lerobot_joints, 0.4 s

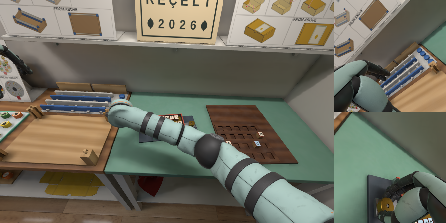R joints 77 4 -51 65 66 -134 146, 602 34 27, 0 0 -100, 77 -64 0, 19, tips 10 24 104, 21 55 105, 6 57 105. L joints 104 94 -61 113 119 -97 76, 524 305 327, 0 0 -100, -100 0 0, 81, tips 13 10 103, 18 -89 104, 3 -90 105. Torso joints 187. Base. Camera 209 -8 508, 70 -11 -70, -13 -99 3
{"right_j1.pos": 77.4, "right_j2.pos": 4.3, "right_j3.pos": -51.0, "right_j4.pos": 64.7, "right_j5.pos": 65.7, "right_j6.pos": -134.2, "right_j7.pos": 145.7, "right_grip.pos": 24, "right_thumb_x.pos": 10.2, "right_thumb_y.pos": 24.0, "right_thumb_z.pos": 103.8, "right_index_x.pos": 20.6, "right_index_y.pos": 54.7, "right_index_z.pos": 104.7, "right_middle_x.pos": 6.2, "right_middle_y.pos": 57.5, "right_middle_z.pos": 105.3, "left_j1.pos": 104.1, "left_j2.pos": 93.9, "left_j3.pos": -60.8, "left_j4.pos": 112.5, "left_j5.pos": 118.8, "left_j6.pos": -97.3, "left_j7.pos": 75.7, "left_grip.pos": 100, "left_thumb_x.pos": 12.7, "left_thumb_y.pos": 10.3, "left_thumb_z.pos": 103.3, "left_index_x.pos": 17.8, "left_index_y.pos": -89.0, "left_index_z.pos": 104.3, "left_middle_x.pos": 3.4, "left_middle_y.pos": -89.5, "left_middle_z.pos": 105.2, "t1.pos": 186.5, "forward.pos": 0.0, "left.pos": 0.0, "turn_left.pos": 0.0}

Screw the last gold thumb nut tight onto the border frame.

{"right_j1.pos": 77.7, "right_j2.pos": 2.5, "right_j3.pos": -49.4, "right_j4.pos": 61.8, "right_j5.pos": 66.4, "right_j6.pos": -137.2, "right_j7.pos": 150.1, "right_grip.pos": 6, "right_thumb_x.pos": 15.7, "right_thumb_y.pos": 51.6, "right_thumb_z.pos": 92.0, "right_index_x.pos": 18.3, "right_index_y.pos": 43.5, "right_index_z.pos": 100.9, "right_middle_x.pos": 4.9, "right_middle_y.pos": 41.4, "right_middle_z.pos": 98.2, "left_j1.pos": 104.1, "left_j2.pos": 93.9, "left_j3.pos": -60.8, "left_j4.pos": 112.6, "left_j5.pos": 118.8, "left_j6.pos": -97.3, "left_j7.pos": 75.8, "left_grip.pos": 100, "left_thumb_x.pos": 12.7, "left_thumb_y.pos": 10.3, "left_thumb_z.pos": 103.3, "left_index_x.pos": 17.8, "left_index_y.pos": -89.0, "left_index_z.pos": 104.3, "left_middle_x.pos": 3.4, "left_middle_y.pos": -89.5, "left_middle_z.pos": 105.3, "t1.pos": 186.5, "forward.pos": 0.0, "left.pos": -0.1, "turn_left.pos": 0.0}
